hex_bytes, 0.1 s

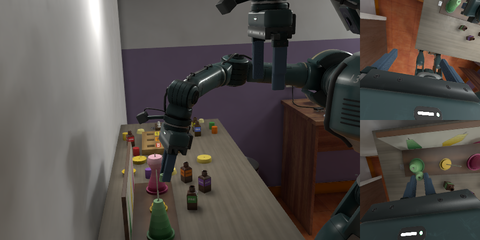R -51 386 865, -25 97 -7, -25 1 97, 20. L 158 120 692, 0 100 0, -9 0 100, 110. Base. Camera 554, -1 27 96, 100 4 0

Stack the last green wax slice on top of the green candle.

83C7B081C800800800D6E800800800800800800000800800800
